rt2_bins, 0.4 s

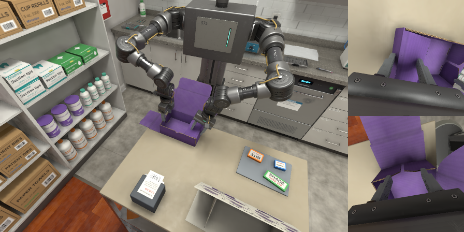R 437 -164 84, -2 0 -100, -99 11 2, 68. L 478 39 72, 12 -31 -94, -12 -95 29, 50. Base. Camera 1163 140 895, -65 -23 -72, -34 94 1

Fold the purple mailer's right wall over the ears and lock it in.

0 128 128 128 128 128 128 92 138 125 117 165 83 132 139 128 128 128
